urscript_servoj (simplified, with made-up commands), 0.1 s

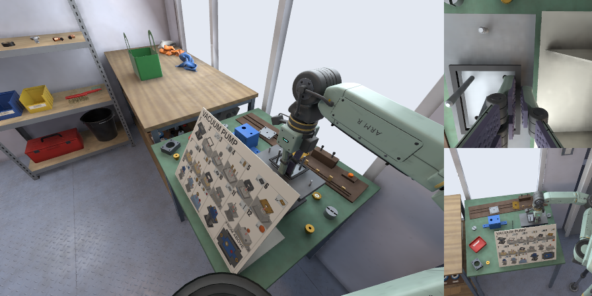R joints 87 106 -76 113 -67 96 -2, 600 -184 181, -2 4 -100, -53 85 4, 5. Torso joints 608. Base. Head 0 42. Camera 240 0 584, 74 0 -67, 0 -100 0
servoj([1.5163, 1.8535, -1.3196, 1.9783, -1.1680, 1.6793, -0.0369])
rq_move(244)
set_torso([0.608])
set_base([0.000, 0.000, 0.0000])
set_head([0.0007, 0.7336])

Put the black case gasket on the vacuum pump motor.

servoj([1.5105, 1.8471, -1.3311, 1.9728, -1.1649, 1.6814, -0.0389])
rq_move(255)
set_base([0.000, 0.000, 0.0001])
